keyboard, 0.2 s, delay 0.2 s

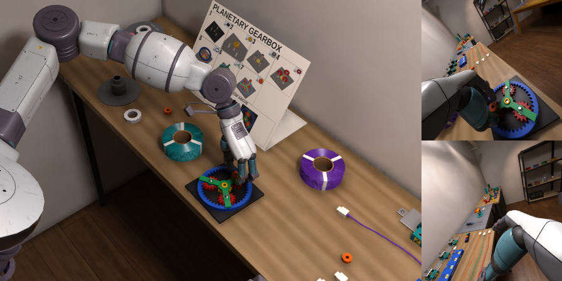R 218 869 325, 65 62 43, 54 2 -84, 119, tips 21 -14 152, 30 130 154, 6 130 155. L 76 1087 918, -1 100 1, -58 -1 81, 31, tips 21 -32 153, 34 -84 155, 9 -84 155. Base. Camera 1143, 0 72 69, 100 0 0

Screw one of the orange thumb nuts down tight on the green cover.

L> d1 x1
